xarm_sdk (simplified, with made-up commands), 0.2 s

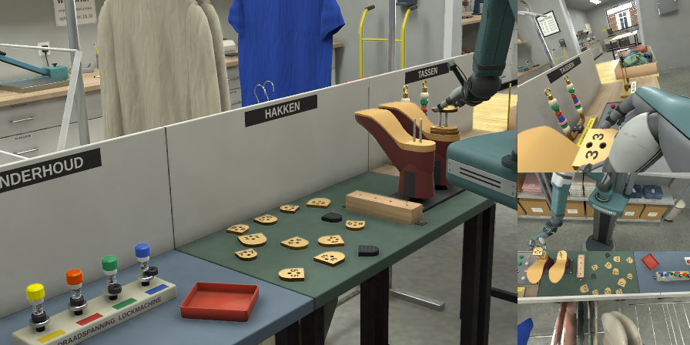R 676 -217 1051, 80 27 -54, 34 -94 2, 36, tips 15 10 124, 15 78 125, 6 44 68. Base. Camera -924 1005 1440, 89 -36 -28, -39 -92 -4
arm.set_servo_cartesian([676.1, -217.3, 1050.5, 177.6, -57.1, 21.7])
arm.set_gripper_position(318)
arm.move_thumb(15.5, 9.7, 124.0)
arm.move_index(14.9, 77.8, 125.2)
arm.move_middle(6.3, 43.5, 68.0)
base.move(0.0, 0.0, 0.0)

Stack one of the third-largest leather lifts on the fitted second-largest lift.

arm.set_servo_cartesian([676.1, -217.2, 1045.6, 177.5, -57.2, 21.6])
arm.set_gripper_position(185)
arm.move_thumb(15.5, 14.3, 123.7)
arm.move_index(15.2, 74.2, 124.7)
arm.move_middle(6.2, 43.5, 68.5)
